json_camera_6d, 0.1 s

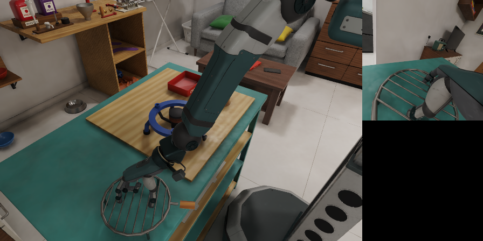R -126 222 610, -13 94 32, -99 -14 -1, 49, tips 16 3 124, 15 89 125, 6 44 71. Camera 605, 2 -76 -65
{"arm": {"position": [-0.126, 0.222, 0.610], "rotation": [-0.038, 0.322, -0.946, -0.991, -0.137, -0.007], "gripper": 0.049, "thumb": [0.016, 0.003, 0.124], "index": [0.015, 0.089, 0.125], "middle": [0.006, 0.044, 0.071]}}

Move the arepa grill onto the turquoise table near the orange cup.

{"arm": {"position": [-0.125, 0.222, 0.610], "rotation": [-0.039, 0.323, -0.946, -0.990, -0.137, -0.006], "gripper": 0.052, "thumb": [0.015, 0.001, 0.124], "index": [0.015, 0.091, 0.125], "middle": [0.006, 0.043, 0.074]}}
